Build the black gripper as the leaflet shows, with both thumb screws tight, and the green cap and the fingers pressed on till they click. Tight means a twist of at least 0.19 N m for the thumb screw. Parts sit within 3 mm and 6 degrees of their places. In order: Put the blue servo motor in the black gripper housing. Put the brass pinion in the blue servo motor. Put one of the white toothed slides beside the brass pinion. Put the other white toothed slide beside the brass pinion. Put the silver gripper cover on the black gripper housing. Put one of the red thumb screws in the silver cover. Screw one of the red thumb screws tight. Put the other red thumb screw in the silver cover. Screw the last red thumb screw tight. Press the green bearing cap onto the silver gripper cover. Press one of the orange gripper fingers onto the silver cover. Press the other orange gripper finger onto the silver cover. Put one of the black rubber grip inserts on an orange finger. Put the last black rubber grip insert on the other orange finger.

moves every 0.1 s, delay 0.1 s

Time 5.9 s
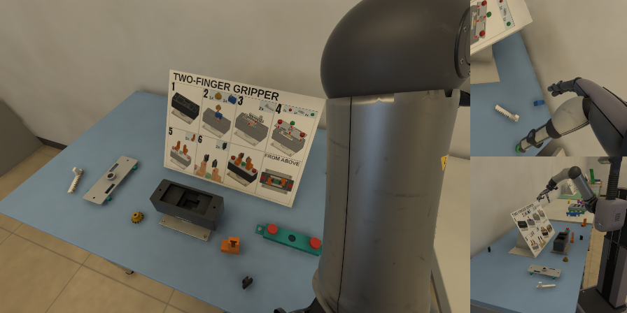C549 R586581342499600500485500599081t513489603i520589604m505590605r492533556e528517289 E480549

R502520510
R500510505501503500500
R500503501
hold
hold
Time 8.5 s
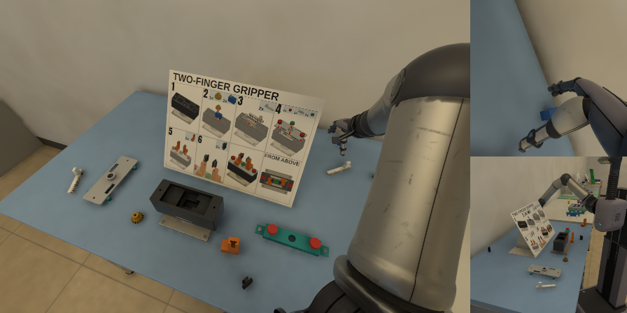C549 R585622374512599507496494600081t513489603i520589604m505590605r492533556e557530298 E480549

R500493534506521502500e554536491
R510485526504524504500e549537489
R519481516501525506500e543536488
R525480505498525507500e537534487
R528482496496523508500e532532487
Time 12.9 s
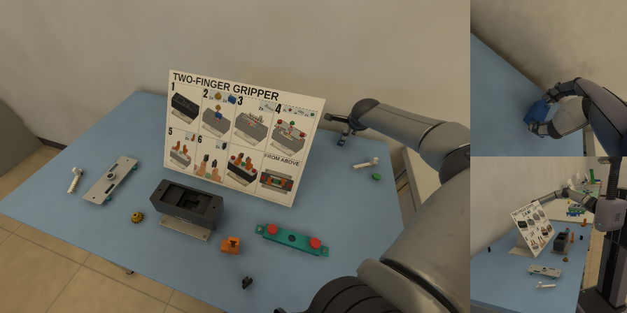C549 R598627384500600500553500585038t513513605i520563606m505563606r492533555e588559292 E480549

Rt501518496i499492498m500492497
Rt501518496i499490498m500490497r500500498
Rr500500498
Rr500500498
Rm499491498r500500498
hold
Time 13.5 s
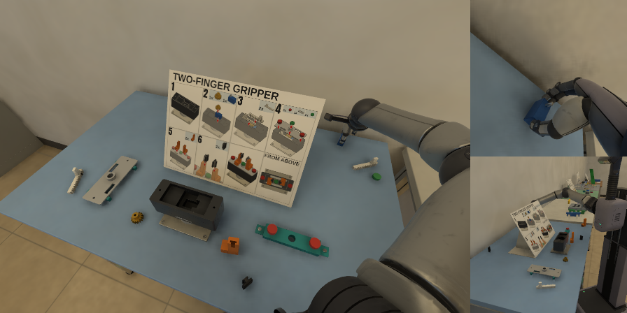C549 R598627384500600500553500585035t513515604i520563605m506563605r492534551e588559292 E480549

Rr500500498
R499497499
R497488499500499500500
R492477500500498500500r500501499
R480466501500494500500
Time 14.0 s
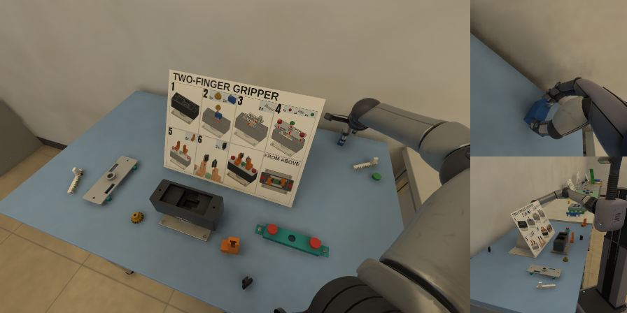C549 R598626384500600500553500585035t513515604i520563605m505563605r492534549e588559291 E480549

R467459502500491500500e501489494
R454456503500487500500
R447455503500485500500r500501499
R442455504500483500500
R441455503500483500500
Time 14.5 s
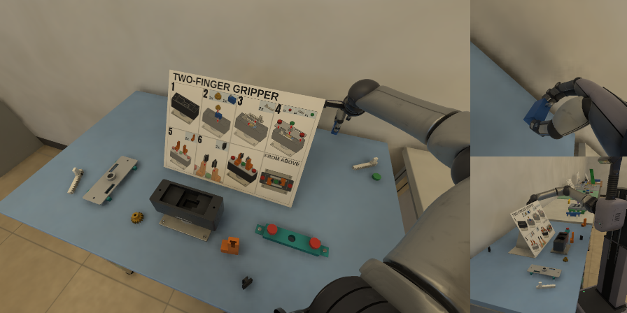C549 R585612385500600500542500591035t513515604i520563605m505563605r492535548e588554290 E480549

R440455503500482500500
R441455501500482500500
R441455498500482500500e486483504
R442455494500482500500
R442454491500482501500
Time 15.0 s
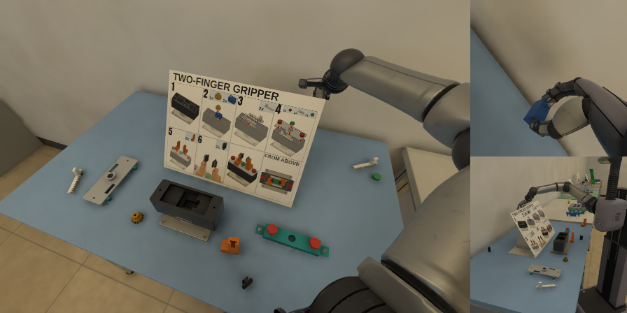C549 R560593386500600500517500599035t513515604i520563605m505563605r492536547e581544292 E480549

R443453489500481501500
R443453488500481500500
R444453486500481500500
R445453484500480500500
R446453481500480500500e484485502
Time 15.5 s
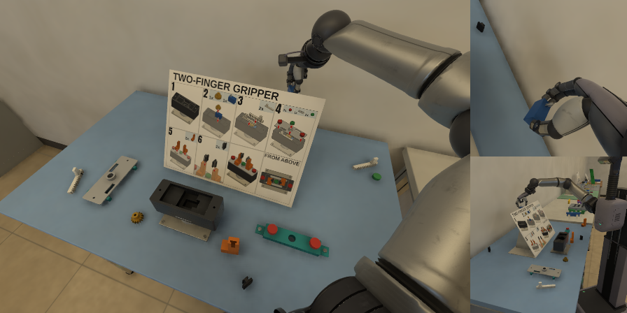C549 R540576383500600500494500600035t513515604i520563605m505563605r492536547e576538292 E480549

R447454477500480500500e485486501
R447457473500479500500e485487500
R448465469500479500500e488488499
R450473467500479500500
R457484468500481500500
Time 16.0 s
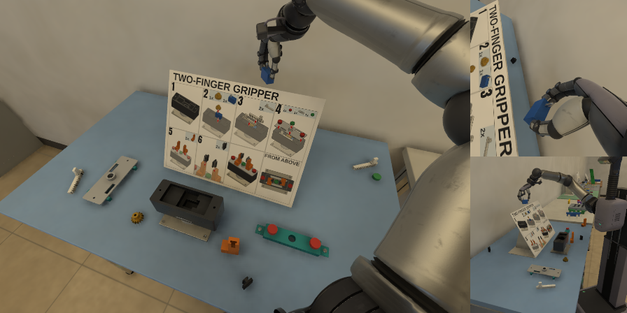C549 R520559374500600501467500594035t513515604i520563605m505563605r492536547e570532293 E480549

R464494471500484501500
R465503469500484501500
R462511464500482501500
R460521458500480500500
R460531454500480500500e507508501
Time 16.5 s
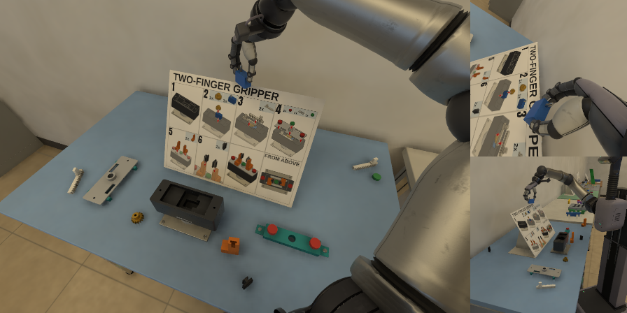C549 R502558361500600501443499582035t513515604i520563605m505563605r492536547e569530291 E480549

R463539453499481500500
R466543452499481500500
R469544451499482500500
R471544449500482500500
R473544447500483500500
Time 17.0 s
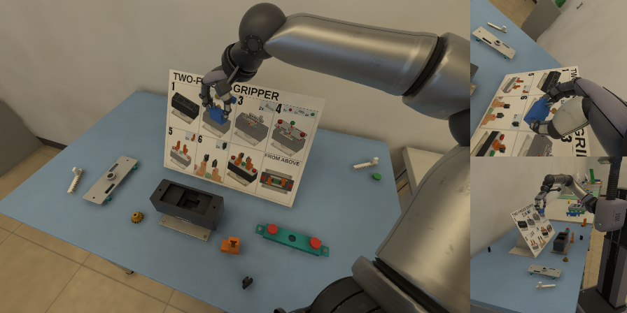C549 R488573343500600500424500565035t513515604i520563605m505563605r492536547e572533292 E480549

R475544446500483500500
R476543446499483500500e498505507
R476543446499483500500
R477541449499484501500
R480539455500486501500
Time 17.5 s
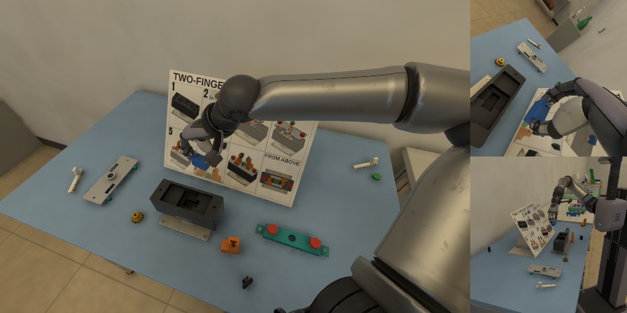C549 R479589324500600500412500547035t513515604i520563605m505563605r492536547e571534294 E480549

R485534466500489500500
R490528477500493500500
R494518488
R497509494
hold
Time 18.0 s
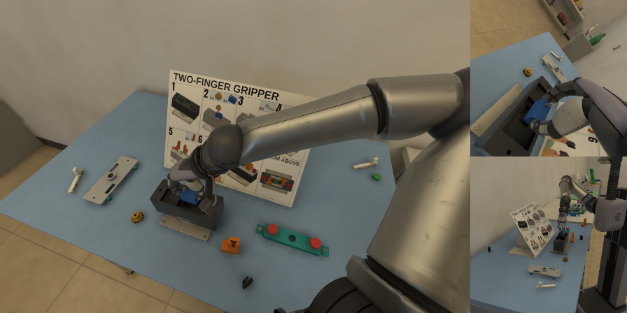C549 R474603311500600501406500534035t513515604i520563605m505563605r492536547e565533297 E480549

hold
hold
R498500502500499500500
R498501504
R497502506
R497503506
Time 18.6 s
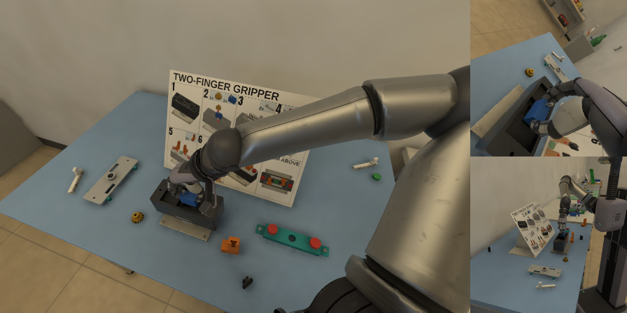C549 R473603312499600500406499534035t513515604i520563605m505563605r492536547e565533297 E480549

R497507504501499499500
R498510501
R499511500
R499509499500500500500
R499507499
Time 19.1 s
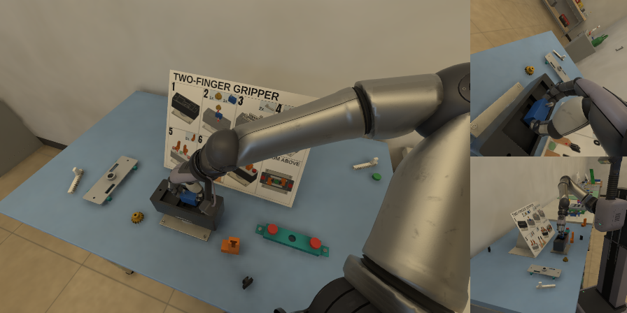C549 R473607313500600501405500533035t513515604i520563605m505563605r492536547e563534298 E480549

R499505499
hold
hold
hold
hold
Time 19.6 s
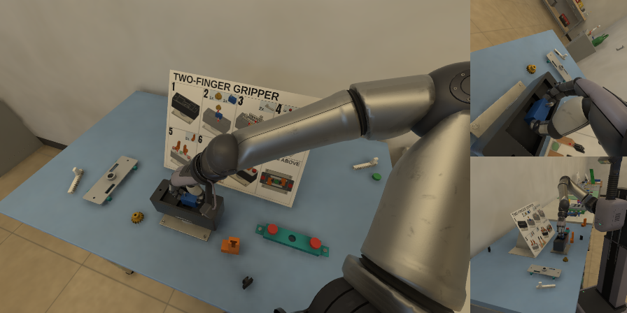C549 R473608313500600501406500533035t513515604i520563605m505563605r492536547e563534299 E480549

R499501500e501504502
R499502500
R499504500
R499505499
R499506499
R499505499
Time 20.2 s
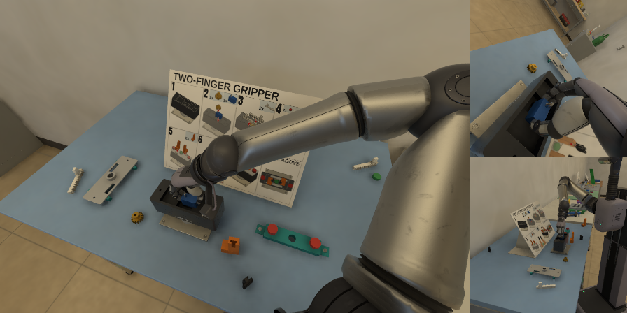C549 R473610313500600501406500533035t513515604i520563605m505563605r492536547e562535300 E480549

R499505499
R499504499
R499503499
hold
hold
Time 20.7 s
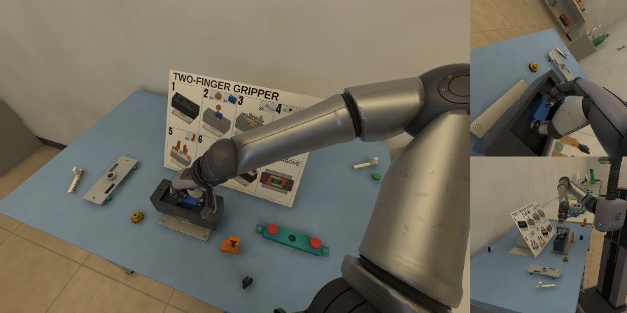C549 R473611313500600501406500533035t512515604i520562605m505563605r492536547e562535300 E480549

hold
Rt501509499i500495500m500495499
Rt501500500i500500501m500499500
Rt500498500i500502500m500501500
R500501500t500497500i500503500m500503500
Rt500496500i500504499m500504500
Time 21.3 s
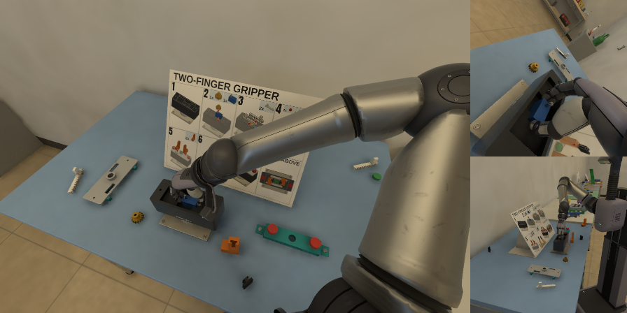C549 R473611313500600501406500533038t512513604i520564606m505564606r492536547e562535300 E480549

Rt500494500i500506500m500507500r500499502
Rt500493500r500499504
Rt500493500i500506500r500499504
Rt500497500m500503500r500499505
Rt500500501i500504500r500499505
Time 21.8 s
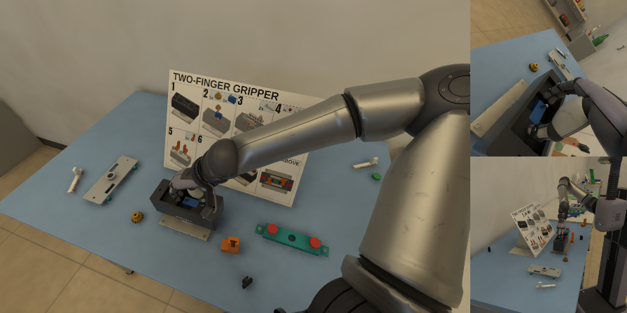C549 R473611313500600501406499533051t512506604i520571605m505569605r492534552e562535300 E480549

Rt500502500m500503500
hold
Rm500501500
Rt500505500i500497500m500498500r500500499
Rt501510500i500495500m500495500r500500498
Rt501509500
Rt500506500i500496500m500498500r500500497
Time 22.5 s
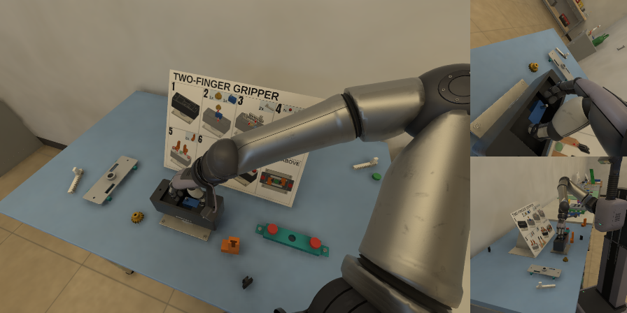C549 R473611313500600501406500533046t513511604i520570605m505568605r492534554e562535300 E480549

R499496500t500501500i500499500m500501500
R498485500t500498500m500502500
R495476500500501500500t500506499i500496499m500494499r500501499
R490471498500504500500t501512498i500493499m500490498r500501499
R478476498500508500500t500502500i500497500m500498500r500500504
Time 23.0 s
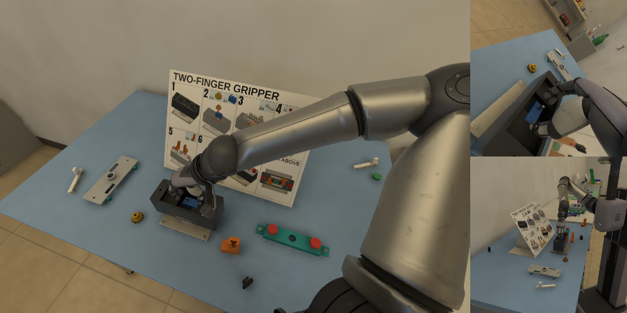C549 R473608313500600501406500533041t513513604i520567605m505567605r492534551e563534299 E480549

R464487498500514500500t500502501i500496501m500497501e458476497
R450497497500518500500i500496500m500499501e438474499
R442504496500522500500t500504500i500498500r500500501e426478498
R441507496500522501500t500501500i500497500
R454507496500518501500i500499500
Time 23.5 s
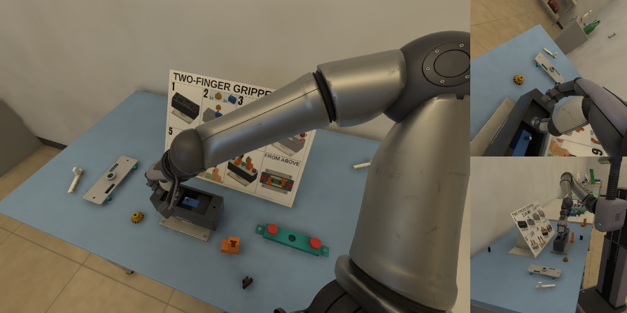C549 R457604313501600500415501552027t513520605i520560605m505560605r492534555e540524298 E480549

R472504497
R488502498
hold
hold
hold
